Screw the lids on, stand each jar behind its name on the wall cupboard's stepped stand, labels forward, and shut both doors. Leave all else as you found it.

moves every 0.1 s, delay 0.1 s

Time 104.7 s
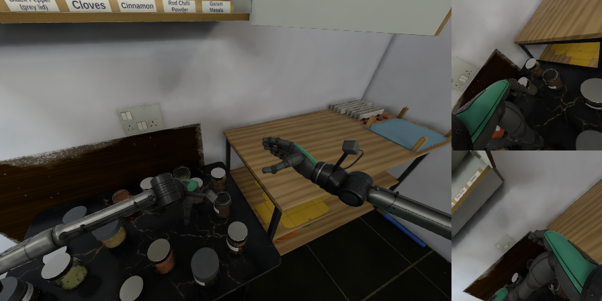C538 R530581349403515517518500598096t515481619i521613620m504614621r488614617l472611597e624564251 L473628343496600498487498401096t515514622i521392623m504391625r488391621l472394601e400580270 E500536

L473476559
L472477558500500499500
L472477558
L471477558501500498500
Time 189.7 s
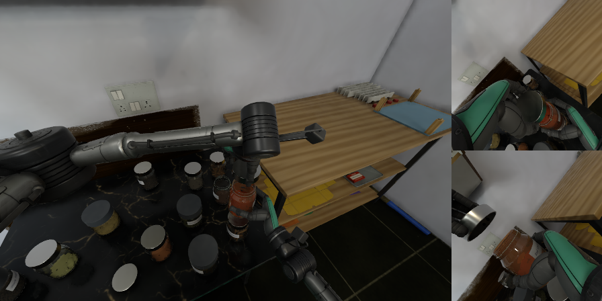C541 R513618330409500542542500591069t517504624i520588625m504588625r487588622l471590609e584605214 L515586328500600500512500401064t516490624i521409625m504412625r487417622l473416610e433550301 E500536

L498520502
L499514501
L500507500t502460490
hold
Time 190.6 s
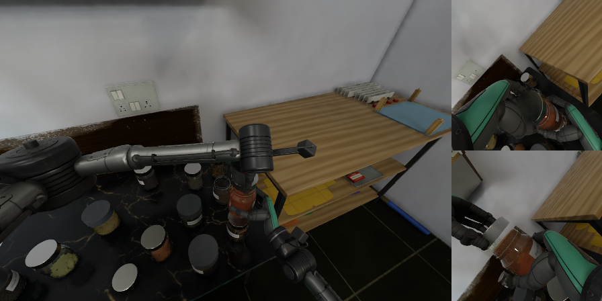C541 R513618330409500542542500591069t517504624i520588625m504588625r487588622l471590609e584605214 L515594329500600500512500401064t516490624i521409625m504412625r487417622l473416610e432554300 E500536

L501504499498500502500
L501505499498500502500
L501505499
L501505499e502498500
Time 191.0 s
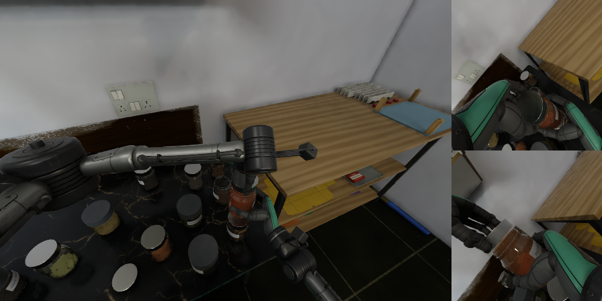C541 R513618330409500542542500591069t517504624i520588625m504588625r487588622l471590609e584605214 L515596328497600498512498401064t515490624i522409625m504412625r487417622l473416610e434555300 E500536

L500505499
L500505499500500500500
L499506499
L500505500
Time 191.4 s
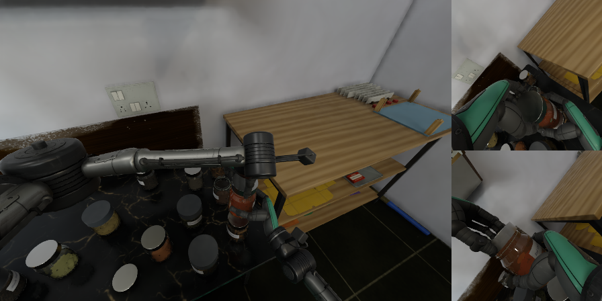C541 R513618330409500542542500591069t517504624i520588625m504588625r487588622l471590609e584605215 L515599328497600498512498401064t515490624i522409625m504412625r487417622l473416610e434555300 E500536

L499505500
L500505499
L500504499
L500504500
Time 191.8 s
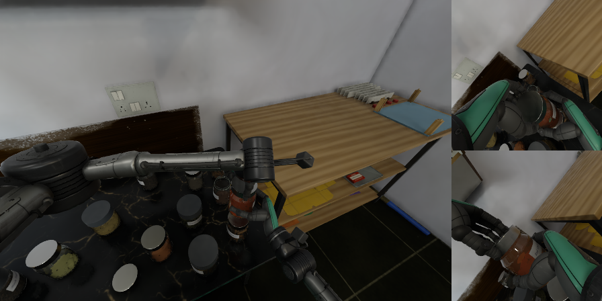C541 R513618330409500542542500591069t517504624i520588625m504588625r487588622l471590609e584605215 L515601328497600498512498401064t515490624i522409625m504412625r487417622l473416610e434556300 E500536

L499504500
L499505500
L499505499t503460490i498528497
R500499500 L500499499
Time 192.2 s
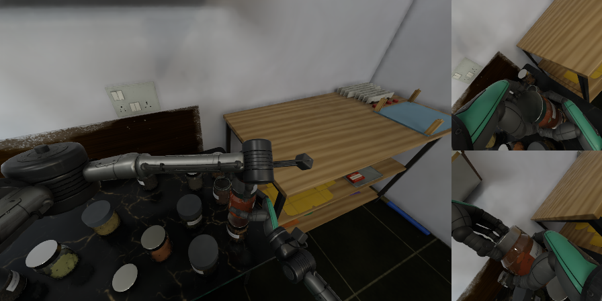C541 R513619330409500542542500591069t516504624i519588625m503588625r487588622l471590609e584605215 L515602328497600498512498401064t515490624i522409625m504412625r487417622l473416610e433557300 E500536

hold
L500499500
hold
hold
hold
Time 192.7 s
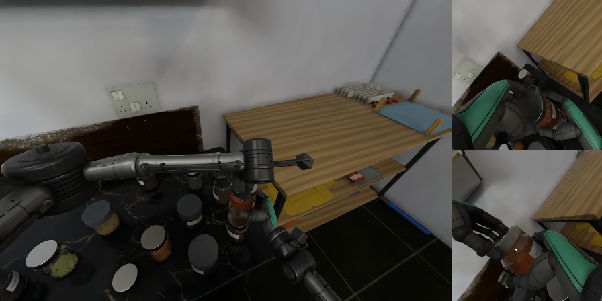C541 R513619330409500542542500591069t516504624i520588625m503588625r487588622l471590609e584605215 L515602328497600498511498401064t515490624i521409625m504412625r487417622l473416610e434557300 E500536

L499500499499511500500
L499500500499524500500
L498500500499539499500
L498500500498550499500e459491489
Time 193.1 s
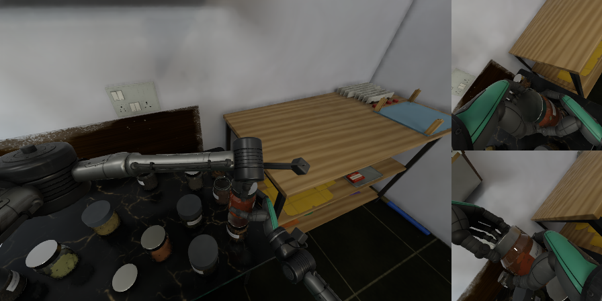C541 R513619330410500543543500590069t516504624i520588625m503588625r487588622l471590609e584605215 L515602328496600497490497401064t516490624i521409625m504412625r487417622l473416610e429556299 E500536

L498500500498557498500t501461491i499527498m501512499
L498500500498558498500
L499500500498554498500e481488493
L499499500498550498500
